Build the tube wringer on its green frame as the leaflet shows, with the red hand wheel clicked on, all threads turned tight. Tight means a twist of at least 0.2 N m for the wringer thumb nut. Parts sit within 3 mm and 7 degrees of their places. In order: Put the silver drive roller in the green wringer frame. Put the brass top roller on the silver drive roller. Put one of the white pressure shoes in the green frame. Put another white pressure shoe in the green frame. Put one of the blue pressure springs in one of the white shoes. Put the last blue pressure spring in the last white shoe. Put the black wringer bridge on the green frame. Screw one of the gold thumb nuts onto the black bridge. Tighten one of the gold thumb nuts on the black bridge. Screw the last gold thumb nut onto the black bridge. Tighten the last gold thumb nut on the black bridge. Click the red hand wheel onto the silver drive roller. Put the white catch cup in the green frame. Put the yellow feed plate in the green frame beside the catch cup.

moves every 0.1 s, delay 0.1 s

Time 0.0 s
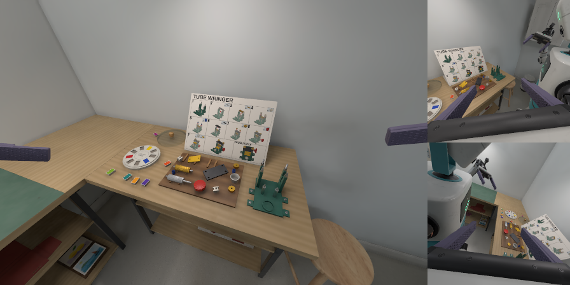C535 R551528271417542536530479593128e631568229 L434537284586538535545475415128e372573218

hold
B500500502
B500500507
B500500515
B500500523
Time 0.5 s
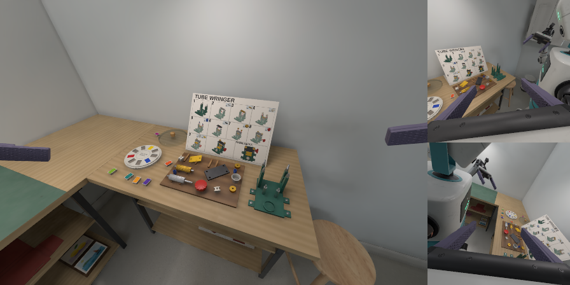C535 R551528271417542536530479593128e631568229 L434537284586538535545475415128e372573218

B500500530
B500500537
B500500544
L499500499 B500500550
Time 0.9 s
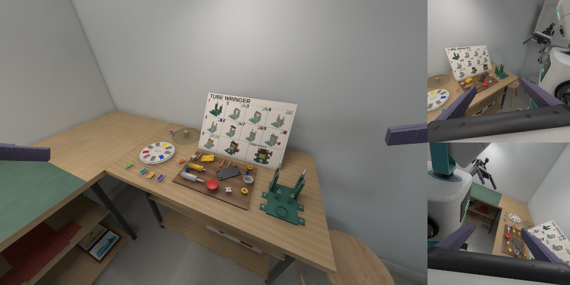C535 R551528271417542536530479593128e631568229 L434537284586538535546475415128e372574218

R499500500 B500500555
B500500561
B500500566
R500500501 B500500570
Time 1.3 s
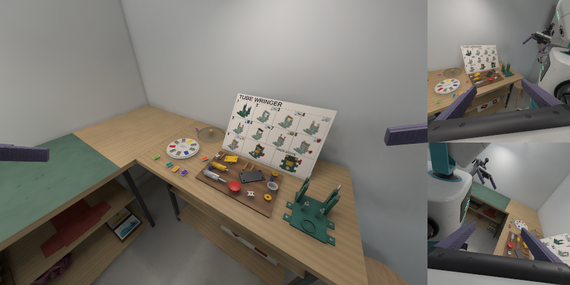C535 R551528271417542536530479593128e632568229 L434537284586538535546475415128e372574218

B500500574
B500500577
B500500580
B500500582
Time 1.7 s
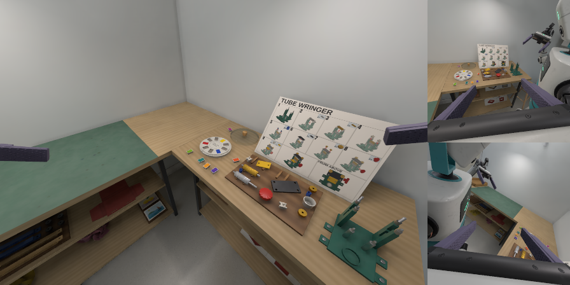C535 R551528271417542536530479593128e632568229 L434537284586538535546475415128e372574218

B500500583
B500500583
B500500582
B500500581
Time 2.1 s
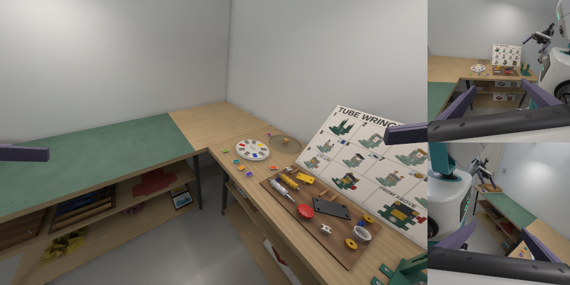C535 R551528271417542536530479593128e632568229 L434537284586538535546475415128e372574218

B500500580
B500500578
B500500575
B500500571
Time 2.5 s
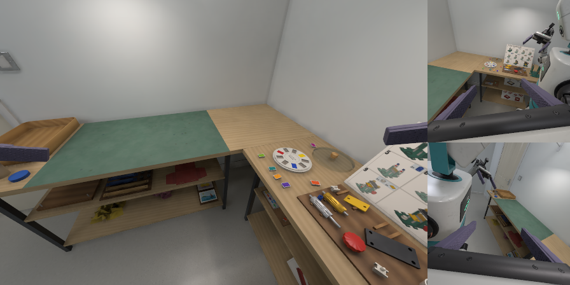C535 R551528271417542536530479593128e632568229 L434537284586538535546475415128e372574218

B500500567
B500500562
B500500556
B500500550
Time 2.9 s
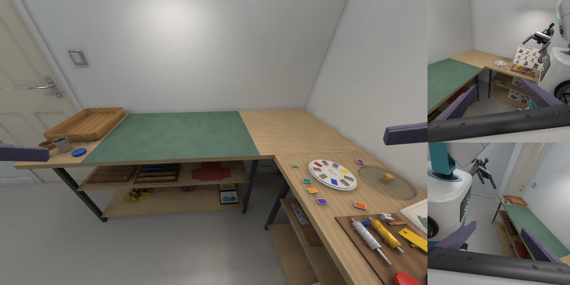C535 R551528271417542536530479593128e632568229 L434537284586538535546475415128e372574218

B500500545
B500500539
B500500531
R501500499 B500500524
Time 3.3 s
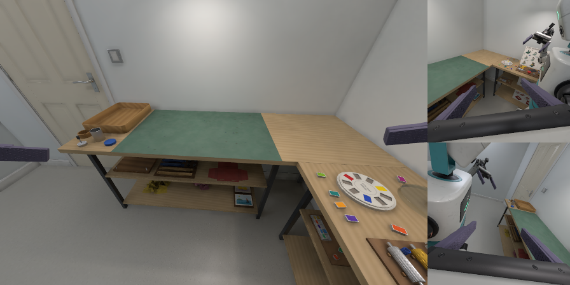C535 R551528271417542536530479593128e632568229 L434537284586538535546475415128e372574218

L501500501 B500500516
B500500509
B503500503
B511500500
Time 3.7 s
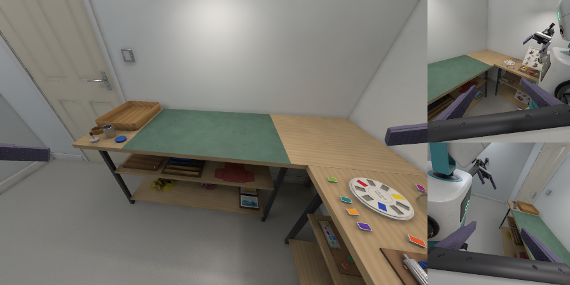C535 R551528271417542536530479593128e632568230 L434537284586538535546475415128e372574219

B524500500
B537500500
B548500500
B556500500
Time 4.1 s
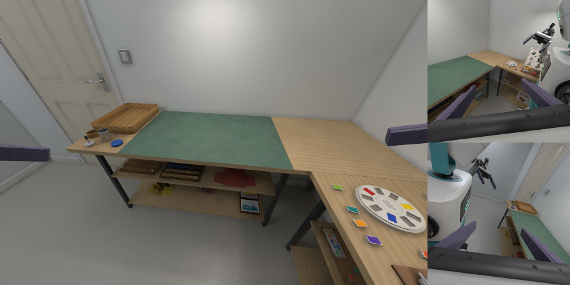C535 R551528271417542536530479593128e631568230 L434537284586538535546475415128e372574219

B561500500
B562500500
B560500501
B555500501
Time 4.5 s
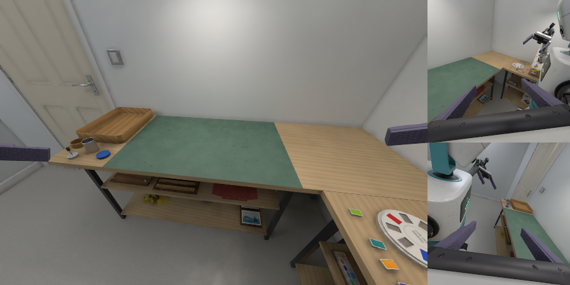C535 R551528271417542536530479593128e631568229 L434537284586538535545475415128e372573218

B548500500
B538500500
B525500500
B512500500
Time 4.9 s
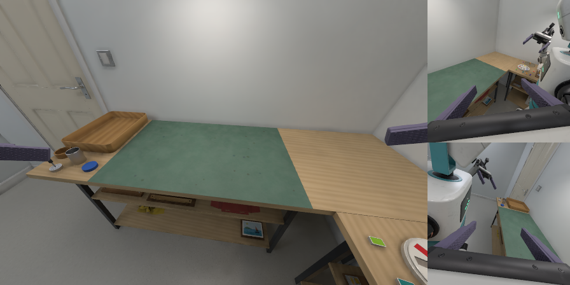C536 R551528271417542536530479593128e631568229 L434537284586538534545474415128e372573218

B502500497
B499500492
B499500485
B500500477
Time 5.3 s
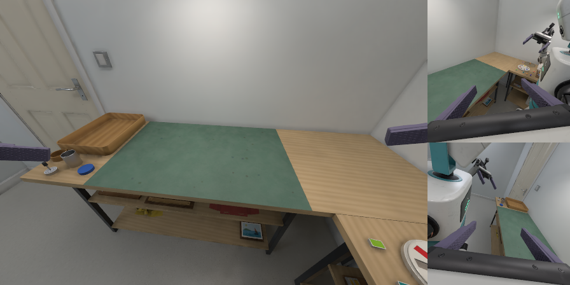C535 R551528271417542536530479593128e632568230 L434537284586538535545475415128e372574218

L501500501 B501500469
B501500462
R501500500 B501500456
B500500450
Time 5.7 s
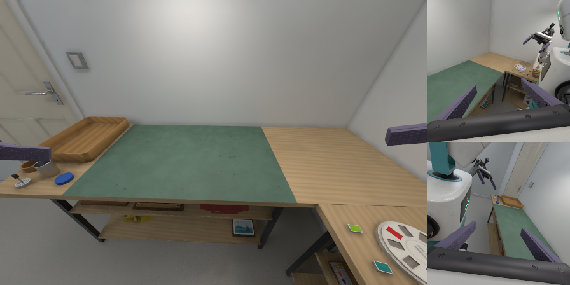C535 R551528271417542536530479593128e631568229 L434537284586538535545475415128e372573218

B500500444
B500500439
B500500434
B500500430
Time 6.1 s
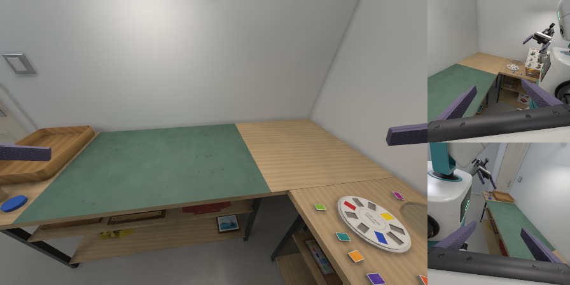C535 R551528271417542536530479593128e631568229 L434537284586538534545475415128e372573218

R500500499 B500500426
B500500423
B500500420
L501500500 B500500418
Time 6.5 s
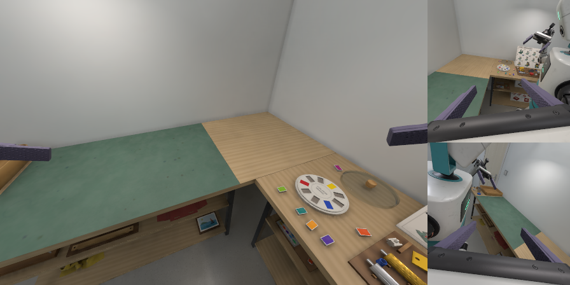C535 R551528271417542536530479593128e631568229 L434537284586538534545475415128e372573218

B500500417
B500500417
B500500418
B500500418
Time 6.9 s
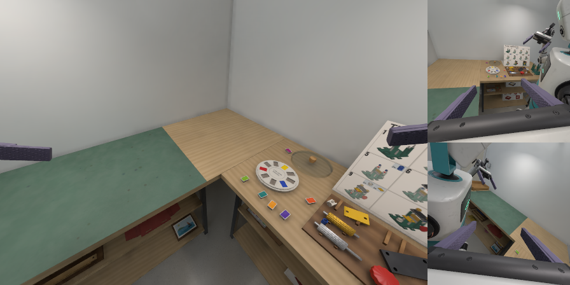C535 R551528271417542536530479593128e631568229 L435537284586538534545475415128e372573218

B500500420
B500500422
B500500425
B500500428
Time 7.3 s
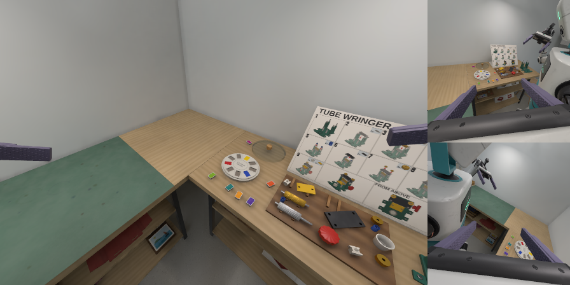C535 R551528271417542536530479593128e631568229 L435537284586538534545475415128e372573218

B500500433
L499500500 B500500438
B500500443
B500500448
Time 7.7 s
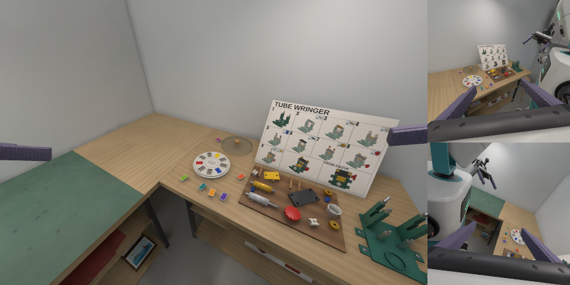C535 R551528271417542536530479593128e631568229 L435537284586538534545475415128e372573218

B500500454
B500500461
B500500468
R499500501 B500500474
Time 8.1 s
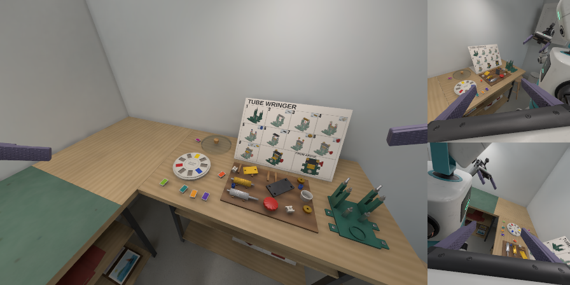C535 R551528271417542536530479593128e631568229 L434537284586538534545475415128e372573218

B500500482
L499500499 B500500490
hold
hold
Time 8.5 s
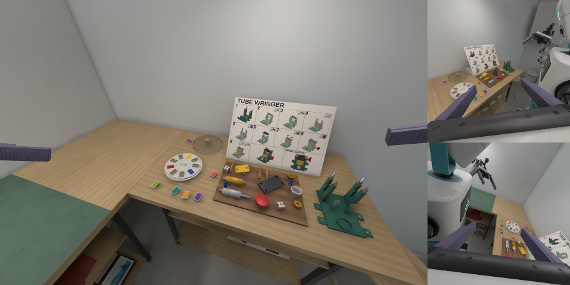C535 R551528271417542536530479593128e631568229 L434537284586538535545475415128e372574218

hold
hold
R500501508498500502500
R500502518496500503500
R499506530493500504500
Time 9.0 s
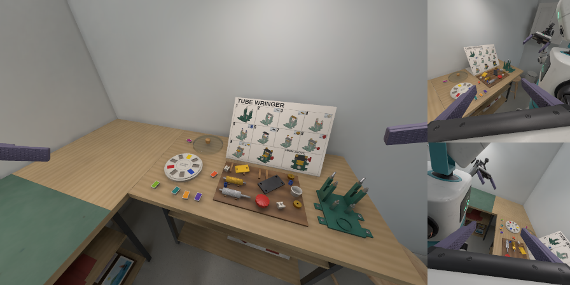C535 R551528274416541535530481594128e632568230 L434537284586538535545475415128e372574218

R496509539490500505500
R491514545488500504500
R486519545488500502460e500486520
R481523543489500499460e493494534
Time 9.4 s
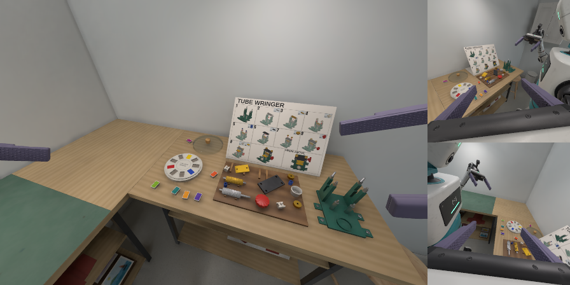C535 R548533291413542528530498596128e633563234 L434537284586538535546475415128e372574218

R477525540490500497460
R474529536490500495500
R472532532490499493500
R471535528491499490500
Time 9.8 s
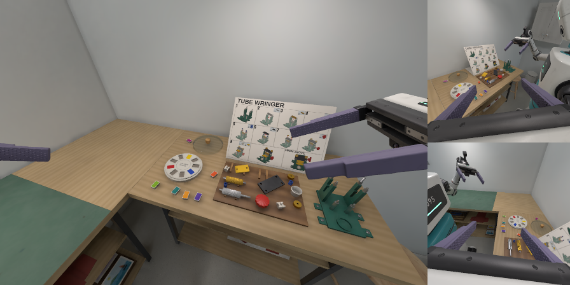C535 R538545307415550518528513595122e625563253 L434537284586538535546475415128e372574218

R470537525492499488460
R471540522494498486460
R474542519495498485460
R477545517496499483460
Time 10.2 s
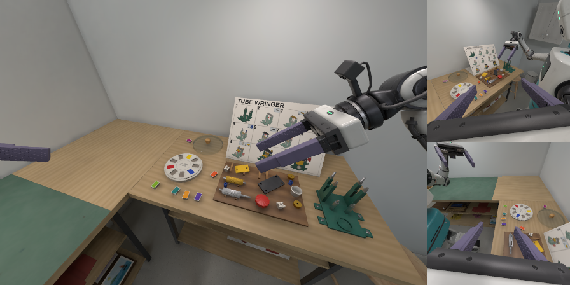C535 R525562318426567509528518594071e614562268 L434537284586538535546475415128e372574218

R480547515497499482478
R485548513498499482500
R490548511499499481500
R496546511501499481500
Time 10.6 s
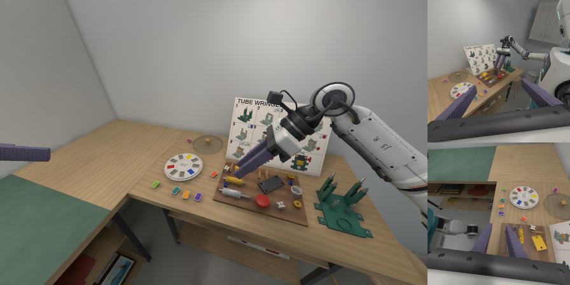C535 R518583324446584503530516594038e602561278 L434537284586538535546475415128e372574218

R500544511502499481500
R504541511502499482500
R506535510503499484500
R506525508503499489500
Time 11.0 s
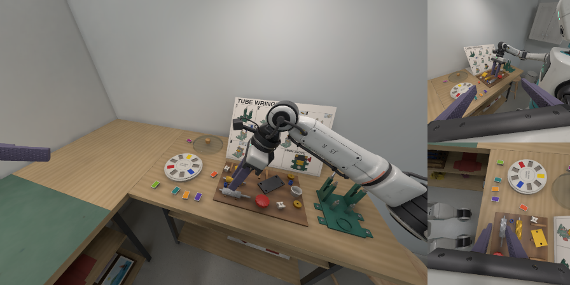C535 R518602329471596504531505595038e594561283 L434537284586538535546475415128e372574218

R504515505502499493500
R502507502
hold
R500500500
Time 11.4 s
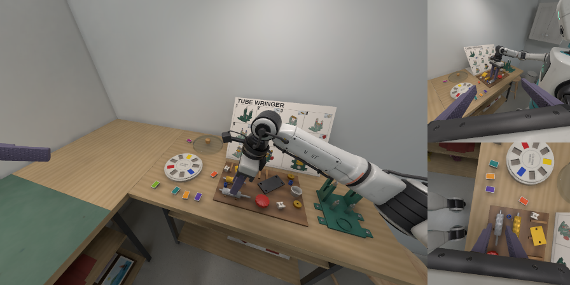C535 R520608331480598506530500595038e592561284 L434537284586538535545475415128e372574218

hold
R500501500
R498506500
R497512501
R496517501500499499500
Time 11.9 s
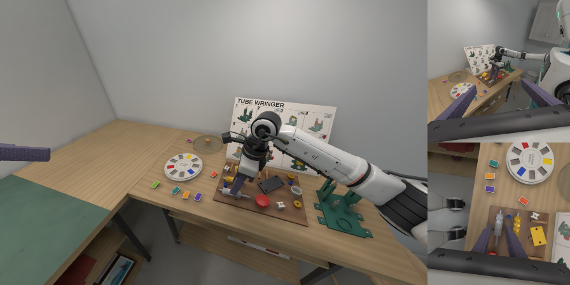C535 R519609331480598506530500595038e592562284 L434537284586538535545475415128e372574218

R497518501
R498516501
R499513500
R499507500
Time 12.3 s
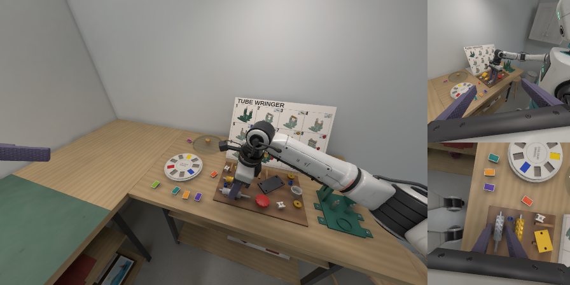C535 R518617331481598506529500596038e591565283 L434537284586538535545475415128e372574218

hold
hold
R500500500500500500462
hold
hold
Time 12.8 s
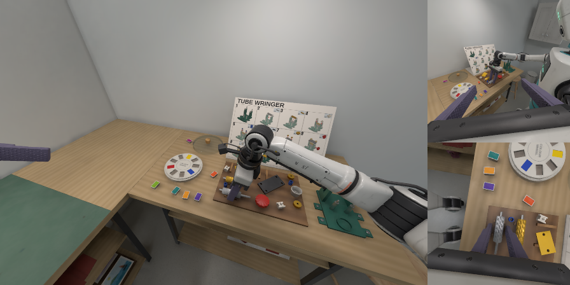C535 R518618331481598506530500596032e591565283 L434537284586538535545475415128e372574218

hold
hold
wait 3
R502491500
R506481500
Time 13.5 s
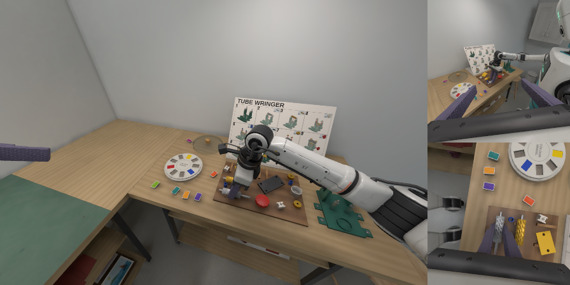C535 R518617331481598506530500596023e591564283 L434537284586538535545475415128e372574218

R519474500
R534471498
R544472497
R549476497e530491484
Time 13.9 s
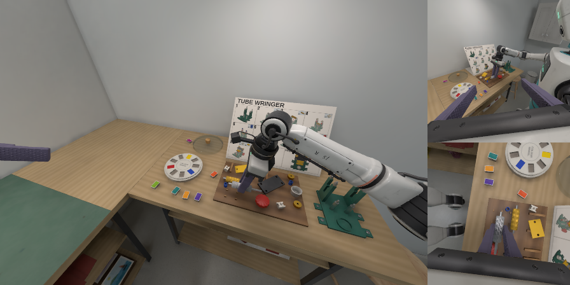C535 R531605331480598507530499595023e600559280 L434537284586538535545475415128e372574218

R551479497
R552481497
R552482497
R553484497
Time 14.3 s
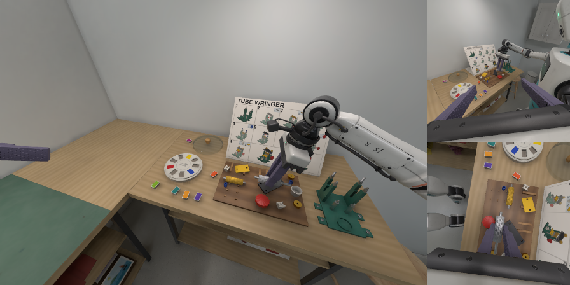C535 R554596329480598506529500596023e613555271 L434537284586538535545475415128e372574218

R553484497
R554485497
R554487497
R554488497
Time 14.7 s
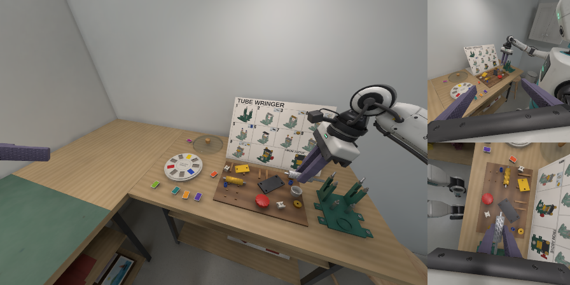C535 R578590328480598506529500596023e623551261 L434537284586538535545475415128e372574218

R554488496
R554489497500501499500
R552492497
R549496497
